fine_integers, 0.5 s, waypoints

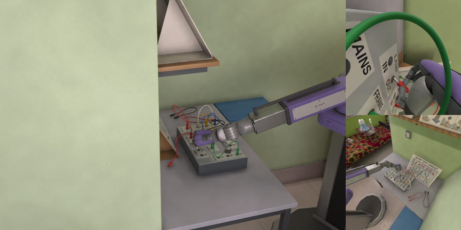R 621 -441 892, -27 -75 -60, 94 -34 0, 0, tips 20 38 104, 19 57 104, 7 32 70, -8 29 64, -17 31 56. Base. Camera 1702 817 1928, -53 -71 -47, -80 60 0
62095,-44099,89246,19915,13924,-9911,0,2033,3804,10445,1899,5681,10403,656,3226,7006,-758,2866,6377,-1711,3096,5620,0,0,0

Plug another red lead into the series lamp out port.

62370,-42949,89139,19920,13939,-9916,0,2239,5715,8629,2207,4355,9668,653,3225,7081,-790,2898,6311,-1593,3126,5648,-2,22,5
